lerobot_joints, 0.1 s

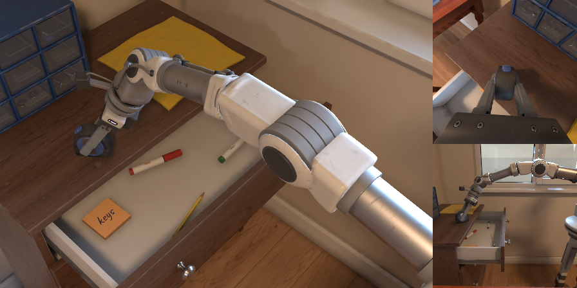R joints 1 73 -8 37 -140 -48 -60, 818 37 197, 47 35 -81, 60 -80 0, 32. Torso joints 236. Camera 157 380 948, 46 -50 -74, -74 -67 0
{"j1.pos": 1.5, "j2.pos": 72.5, "j3.pos": -8.1, "j4.pos": 36.9, "j5.pos": -139.7, "j6.pos": -48.2, "j7.pos": -60.2, "grip.pos": 40, "t1.pos": 236.4}

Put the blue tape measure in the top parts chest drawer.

{"j1.pos": 0.6, "j2.pos": 61.1, "j3.pos": -8.2, "j4.pos": 56.7, "j5.pos": -137.1, "j6.pos": -38.9, "j7.pos": -61.2, "grip.pos": 0, "t1.pos": 236.5}
